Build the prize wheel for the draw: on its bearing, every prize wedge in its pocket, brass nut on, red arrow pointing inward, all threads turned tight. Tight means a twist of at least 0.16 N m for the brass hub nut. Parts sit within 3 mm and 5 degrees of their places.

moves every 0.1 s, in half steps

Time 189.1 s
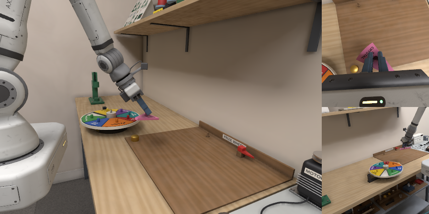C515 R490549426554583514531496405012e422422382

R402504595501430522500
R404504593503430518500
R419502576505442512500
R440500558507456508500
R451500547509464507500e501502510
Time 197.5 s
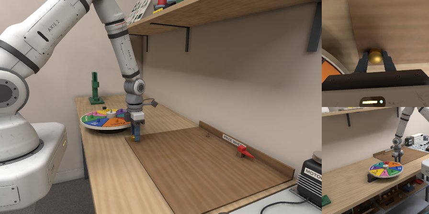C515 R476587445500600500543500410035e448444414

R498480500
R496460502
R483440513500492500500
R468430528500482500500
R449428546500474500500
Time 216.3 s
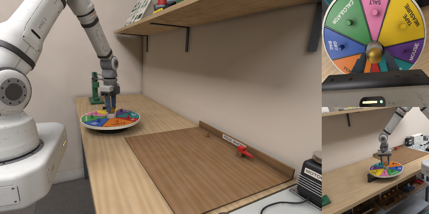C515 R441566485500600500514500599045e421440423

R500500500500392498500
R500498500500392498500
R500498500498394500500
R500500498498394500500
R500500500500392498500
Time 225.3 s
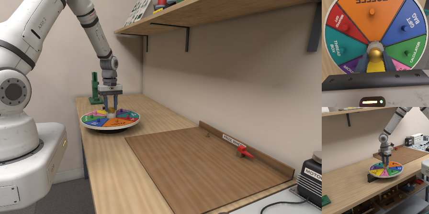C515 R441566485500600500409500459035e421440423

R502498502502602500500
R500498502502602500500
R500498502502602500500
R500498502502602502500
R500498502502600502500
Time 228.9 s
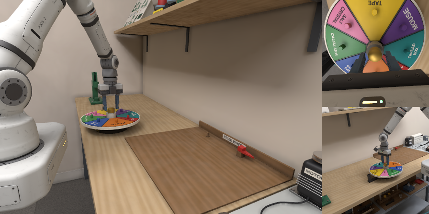C515 R441564485500600500586500551050e421439422

R541454479508514501500
R572466461510524505500
R597482449513530507500
R607494445515534507500
R606504441516536505500
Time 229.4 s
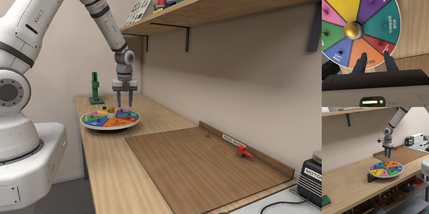C515 R463558473496599512596501528042e429434410

R608506443518540503500
R608506443520542503500
R611506444520542501500
R610506442520544499500
R612506442522544497500
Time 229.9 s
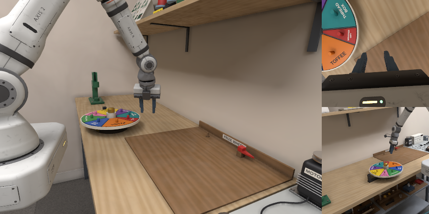C515 R492559458503595531599500490042e442433400

R612506442522544495500
R612506442522546495500
R612504442522546493500
R612504442519546491500
R609504445517544489500
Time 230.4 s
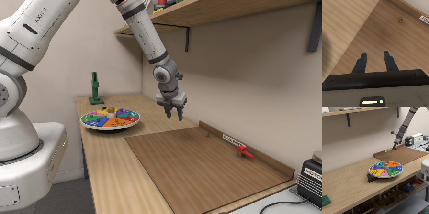C515 R522561442524587543587500450042e454436391

R603504447515540489500
R599502449515536489500
R595504450513536489500
R593504452511534487500
R593506452511534487500
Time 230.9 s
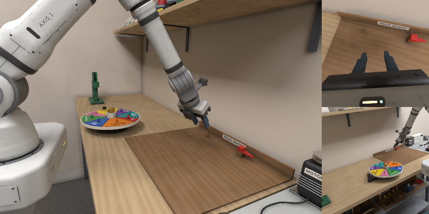C515 R548562429547578542566500425042e464442386

R599506447511534485500
R603508445509534485500
R599510445507530487500
R589510452507526487500
R570508463505520490500
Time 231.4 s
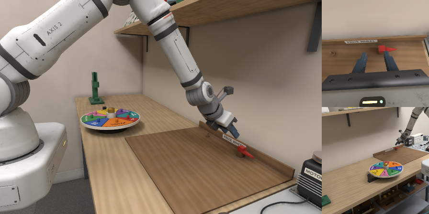C515 R573566414565569531543500410042e475452382

R546506475504512494500
R523502488502506496500
hold
hold
hold
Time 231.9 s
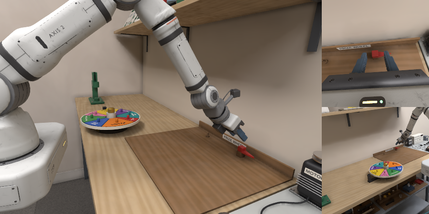C515 R577566412568567529539500408042e478455381

R500498500
hold
R508508505
R523524512
R531538518
R531542516
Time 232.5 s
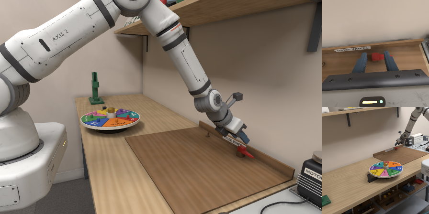C515 R581571414568567529540500408042e482460383

R521536513
R513528507
R504518502
hold
R500502498
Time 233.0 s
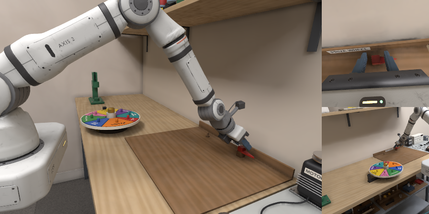C515 R584577416568567529540500408042e485466384

R500500500
R500500500500500500460
R500498500500500500460
R498500500500500500460
R500500500500500500467
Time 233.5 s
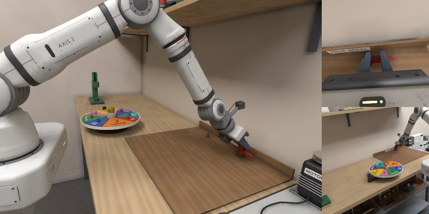C515 R584577416568567529540500408022e486466384

hold
hold
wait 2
R498486500
R498470500
R500456500
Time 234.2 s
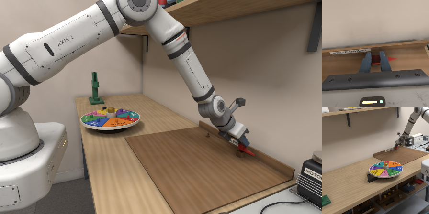C515 R584573416568567529540500408021e484464384

R498450500
R485450509500500502500
R467452522500500504500
R439460542501500510500
R412472558499498514500
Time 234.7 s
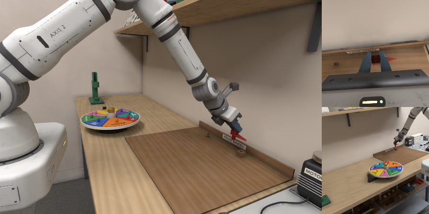C515 R575562422565570530540502408021e476454385

R396484567497498518500
R390492569497498520500
R391498571495500518500
R391500571493500518500
R389500572493500516500
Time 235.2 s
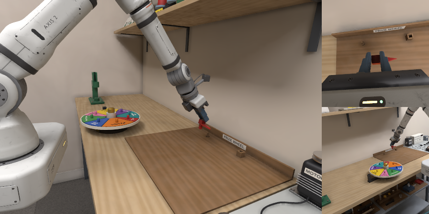C515 R547559441552581527540505408021e462443394

R388500570493498515500
R390498569491498511500
R390498569491500509500
R392498569490500507500
R394496569490500505500
